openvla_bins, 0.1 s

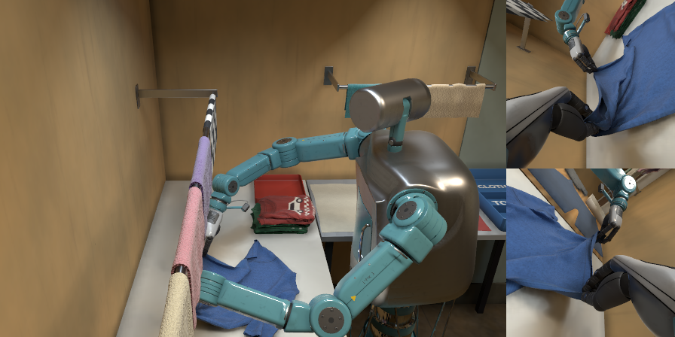R -155 264 1455, -27 87 42, -27 35 -90, 0, tips 16 42 123, 21 54 125, 5 53 124. L -176 366 1240, -34 78 53, 22 62 -75, 0, tips 12 -43 124, 25 -46 124, 4 -54 126. Base. Camera 986, 0 -89 -45

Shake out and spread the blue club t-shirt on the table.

123 128 130 127 135 132 0 128 128 128 128 128 128 128 128 128 127 129 129 128 128 128 0 128 128 128 128 128 128 128 128 128 128 128 128
